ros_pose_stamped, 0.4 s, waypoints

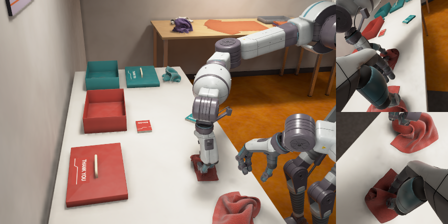R 779 88 50, -6 -59 -81, 8 80 -59, 4, tips 22 46 152, 30 71 154, 6 71 154. L 678 286 117, 1 0 -100, -40 92 0, 41, tips 22 -27 153, 29 -89 155, 6 -89 154. Base. Camera 1248 976 789, -30 -83 -47, -94 33 2
right_pose: {position: {x: 0.7788, y: 0.0876, z: 0.0498}, orientation: {x: -0.050, y: -0.949, z: 0.310, w: 0.017}}
right_gripper: {position: 0.0045}
right_thumb: {thumb_x: 0.0222, thumb_y: 0.0462, thumb_z: 0.1522}
right_index: {index_x: 0.0296, index_y: 0.0710, index_z: 0.1536}
right_middle: {middle_x: 0.0056, middle_y: 0.0712, middle_z: 0.1537}
left_pose: {position: {x: 0.6783, y: 0.2859, z: 0.1167}, orientation: {x: -0.203, y: 0.979, z: -0.002, w: 0.003}}
left_gripper: {position: 0.0411}
left_thumb: {thumb_x: 0.0218, thumb_y: -0.0271, thumb_z: 0.1535}
left_index: {index_x: 0.0295, index_y: -0.0885, index_z: 0.1549}
left_middle: {middle_x: 0.0059, middle_y: -0.0887, middle_z: 0.1544}
base: {forward: 0.0000, left: 0.0000, turn_left: 0.000}

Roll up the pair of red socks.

right_pose: {position: {x: 0.7790, y: 0.0932, z: 0.0479}, orientation: {x: -0.050, y: -0.950, z: 0.309, w: 0.016}}
right_gripper: {position: 0.0000}
right_thumb: {thumb_x: 0.0223, thumb_y: 0.0555, thumb_z: 0.1495}
right_index: {index_x: 0.0295, index_y: 0.0651, index_z: 0.1519}
right_middle: {middle_x: 0.0057, middle_y: 0.0688, middle_z: 0.1529}
left_pose: {position: {x: 0.6784, y: 0.2862, z: 0.1165}, orientation: {x: -0.203, y: 0.979, z: -0.002, w: 0.003}}
left_gripper: {position: 0.0408}
left_thumb: {thumb_x: 0.0216, thumb_y: -0.0266, thumb_z: 0.1534}
left_middle: {middle_x: 0.0059, middle_y: -0.0886, middle_z: 0.1544}
base: {forward: 0.0001, left: -0.0002, turn_left: 0.000}
